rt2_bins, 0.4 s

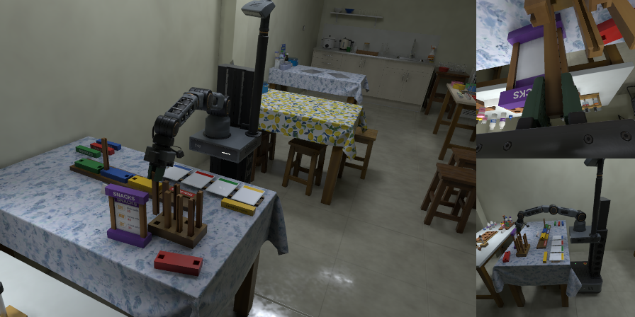R 755 119 240, 38 -1 -93, 2 100 0, 17. Base. Camera 1620 806 839, -83 -36 -42, -43 90 8

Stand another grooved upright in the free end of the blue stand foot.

0 122 97 140 128 128 69 254 128 128 128
